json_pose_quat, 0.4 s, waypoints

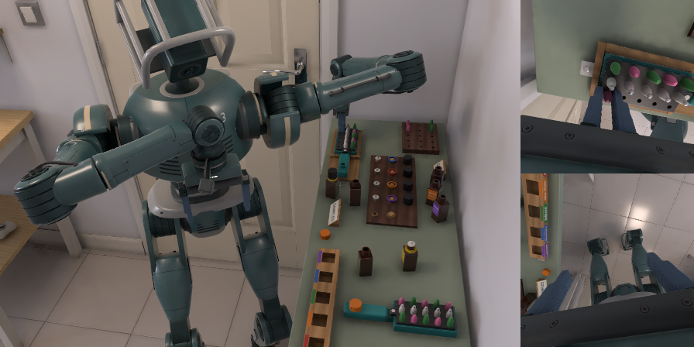R 288 19 242, 0 0 -100, 0 -100 0, 110. L -207 481 47, -1 1 -100, 90 -44 -1, 14. Base. Camera 1098 -28 952, -78 14 -61, 23 97 -7
{"right": {"position": [0.288, 0.019, 0.242], "rotation": [0.000, -1.000, 0.000, 0.000], "gripper": 0.110}, "left": {"position": [-0.207, 0.481, 0.047], "rotation": [0.005, -0.847, -0.531, 0.001], "gripper": 0.014}, "base": [0.000, 0.000, 0.000]}

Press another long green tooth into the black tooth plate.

{"right": {"position": [0.288, 0.020, 0.242]}, "left": {"position": [-0.205, 0.484, 0.071], "rotation": [0.007, -0.847, -0.531, 0.002]}}
